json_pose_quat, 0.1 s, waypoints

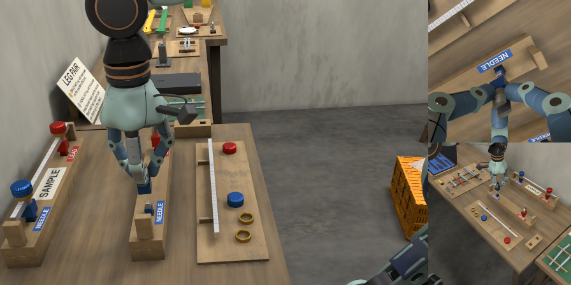R 598 -48 123, -1 0 -100, 95 30 -1, 13, tips 0 -13 147, 12 7 147, -13 8 146. Camera 617 491 477, -21 -84 -50, -97 26 -3
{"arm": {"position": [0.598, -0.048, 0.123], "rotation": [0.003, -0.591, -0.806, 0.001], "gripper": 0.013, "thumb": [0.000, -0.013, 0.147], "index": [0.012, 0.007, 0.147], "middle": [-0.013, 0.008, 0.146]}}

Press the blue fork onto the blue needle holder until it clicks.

{"arm": {"position": [0.596, -0.048, 0.106], "rotation": [0.002, -0.586, -0.810, -0.001], "gripper": 0.000, "thumb": [0.000, -0.010, 0.145], "index": [0.008, 0.004, 0.145], "middle": [-0.008, 0.004, 0.144]}}
